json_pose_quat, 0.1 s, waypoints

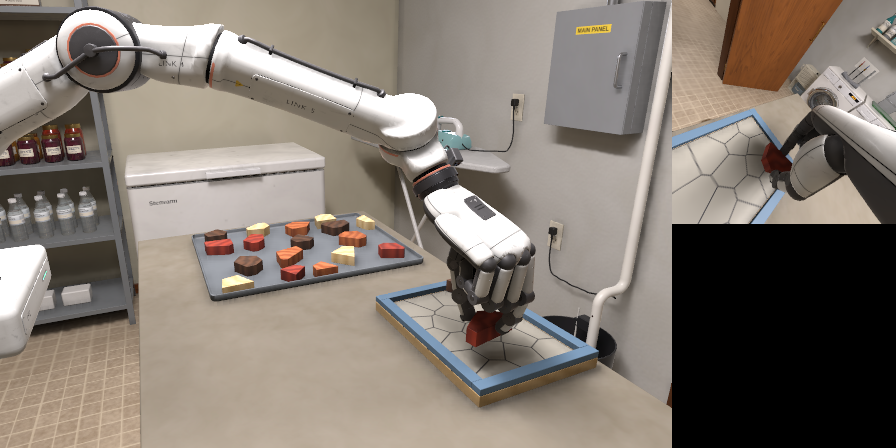R 811 -347 931, 0 1 -100, 42 -91 -1, 17, tips 21 40 177, 21 93 178, 9 63 92, -15 60 82, -31 58 75. Base. Camera 382 -844 1283, 35 88 -32, 93 -38 -2
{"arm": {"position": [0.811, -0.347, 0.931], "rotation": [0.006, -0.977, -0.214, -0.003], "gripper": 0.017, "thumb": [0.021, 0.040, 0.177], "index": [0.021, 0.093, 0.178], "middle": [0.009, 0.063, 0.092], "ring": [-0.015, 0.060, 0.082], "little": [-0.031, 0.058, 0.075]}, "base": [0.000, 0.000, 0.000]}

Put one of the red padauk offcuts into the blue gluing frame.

{"arm": {"position": [0.811, -0.380, 0.923], "rotation": [-0.002, -0.992, -0.126, -0.002], "gripper": 0.002, "thumb": [0.022, 0.047, 0.175], "index": [0.022, 0.088, 0.176], "middle": [0.009, 0.063, 0.093], "little": [-0.030, 0.058, 0.075]}}
